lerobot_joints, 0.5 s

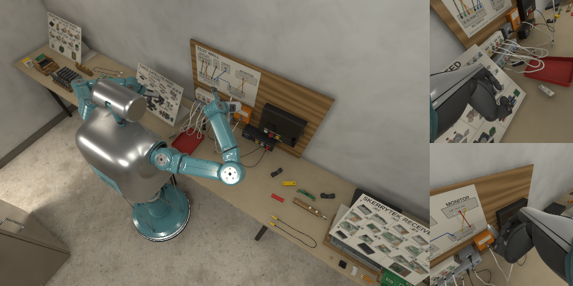R joints 134 78 -96 130 74 -84 123, 458 -317 482, 52 46 -72, 57 -81 -11, 0, tips 18 38 106, 19 53 108, 6 45 63. L joints 53 68 -62 121 74 -49 22, 414 202 184, -14 -23 -96, -84 54 0, 10, tips 17 -29 106, 18 -65 108, 6 -43 74. Torso joints 366. Base. Camera -274 -700 1418, 45 29 -84, 55 -83 1
{"right_j1.pos": 133.9, "right_j2.pos": 77.8, "right_j3.pos": -96.0, "right_j4.pos": 129.8, "right_j5.pos": 73.6, "right_j6.pos": -84.4, "right_j7.pos": 122.9, "right_grip.pos": 0, "right_thumb_x.pos": 17.7, "right_thumb_y.pos": 37.5, "right_thumb_z.pos": 106.5, "right_index_x.pos": 18.9, "right_index_y.pos": 53.0, "right_index_z.pos": 108.2, "right_middle_x.pos": 6.2, "right_middle_y.pos": 44.7, "right_middle_z.pos": 62.5, "left_j1.pos": 53.5, "left_j2.pos": 67.8, "left_j3.pos": -62.1, "left_j4.pos": 121.5, "left_j5.pos": 73.5, "left_j6.pos": -48.5, "left_j7.pos": 22.1, "left_grip.pos": 11, "left_thumb_x.pos": 17.4, "left_thumb_y.pos": -29.2, "left_thumb_z.pos": 105.8, "left_index_x.pos": 17.5, "left_index_y.pos": -65.5, "left_index_z.pos": 107.6, "left_middle_x.pos": 6.1, "left_middle_y.pos": -43.2, "left_middle_z.pos": 73.6, "t1.pos": 366.4, "forward.pos": 0.0, "left.pos": 0.0, "turn_left.pos": 0.0}

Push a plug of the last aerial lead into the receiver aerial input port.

{"right_j1.pos": 121.8, "right_j2.pos": 89.0, "right_j3.pos": -101.4, "right_j4.pos": 129.7, "right_j5.pos": 68.2, "right_j6.pos": -79.5, "right_j7.pos": 118.1, "right_grip.pos": 0, "right_thumb_x.pos": 18.6, "right_thumb_y.pos": 49.5, "right_thumb_z.pos": 99.6, "right_index_x.pos": 20.9, "right_index_y.pos": 42.0, "right_index_z.pos": 101.3, "right_middle_x.pos": 6.2, "right_middle_y.pos": 45.7, "right_middle_z.pos": 62.5, "left_j1.pos": 53.5, "left_j2.pos": 67.8, "left_j3.pos": -62.1, "left_j4.pos": 121.5, "left_j5.pos": 73.5, "left_j6.pos": -48.5, "left_j7.pos": 22.1, "left_grip.pos": 11, "left_thumb_x.pos": 17.3, "left_thumb_y.pos": -29.0, "left_thumb_z.pos": 105.9, "left_index_x.pos": 17.5, "left_index_y.pos": -65.3, "left_index_z.pos": 107.5, "left_middle_x.pos": 5.8, "left_middle_y.pos": -43.6, "left_middle_z.pos": 73.6, "t1.pos": 366.4, "forward.pos": 0.0, "left.pos": -0.2, "turn_left.pos": 0.0}
